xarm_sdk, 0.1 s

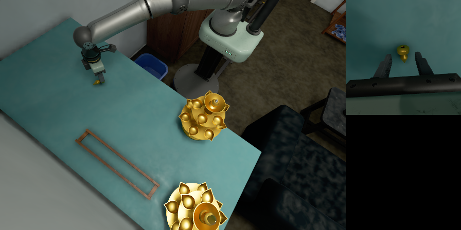R 700 -298 61, 0 0 -100, 39 92 0, 50. Camera 968 187 808, -39 -12 -91, -58 80 15
arm.set_servo_cartesian([700.2, -298.2, 61.3, -179.8, 0.0, 156.8])
arm.set_gripper_position(384)

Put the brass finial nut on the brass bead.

arm.set_servo_cartesian([700.2, -298.2, 52.3, -179.8, 0.0, 156.9])
